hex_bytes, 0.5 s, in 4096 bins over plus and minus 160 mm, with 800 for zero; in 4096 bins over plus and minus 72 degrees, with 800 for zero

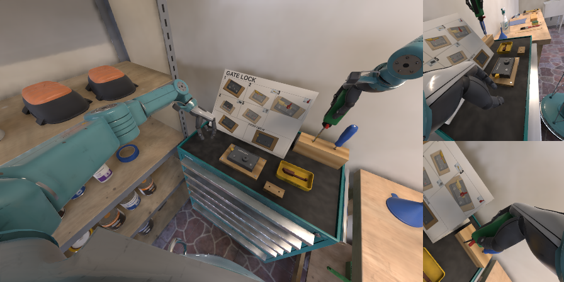R 424 283 406, 3 100 -2, 31 1 95, 34, tips 28 21 124, 23 72 125, 6 68 125. L -19 448 451, 5 91 -42, -99 0 -12, 13, tips 15 -27 125, 16 -66 125, 6 -43 74. Base. Camera 542, 0 73 69, 100 0 0

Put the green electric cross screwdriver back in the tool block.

727A4890F7F97E3866CB1800800800800800800800800800800800800800800800DD7800800800800800800800800800800800800
